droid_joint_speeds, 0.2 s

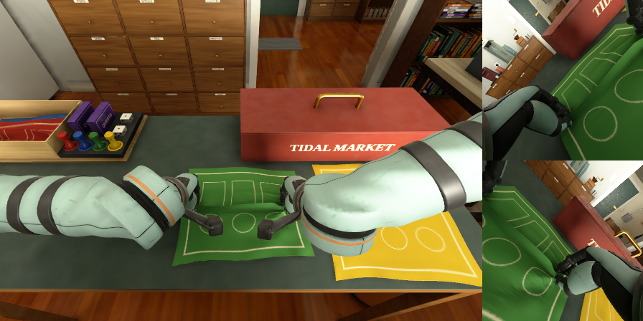R joints 129 57 -111 135 -152 84 -86, 484 -94 12, 2 0 -100, 100 -1 2, 0, tips 15 40 101, 21 50 105, 4 49 104. L joints 83 55 -60 134 86 -123 133, 490 96 11, 2 0 -100, -100 0 -2, 0, tips 13 -36 103, 17 -46 104, 4 -47 104. Torso joints 94. Base. Head 0 28. Camera 264 -1 402, 67 0 -75, 0 -100 0

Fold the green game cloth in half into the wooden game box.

[0.04, 0.03, 0.02, 0.02, 0.04, 0.00, -0.03, 1.00, 0.000, 0.000, 0.000, 0.000, 0.000, 0.000, 0.000, 0.000, 0.000, 0.06, 0.00, 0.00, 0.00, 0.07, -0.03, 0.04, 1.00, 0.000, 0.000, 0.000, 0.000, 0.000, 0.000, 0.000, 0.000, 0.000, 0.000, 0.000, 0.000, 0.00, 0.00, 0.00]
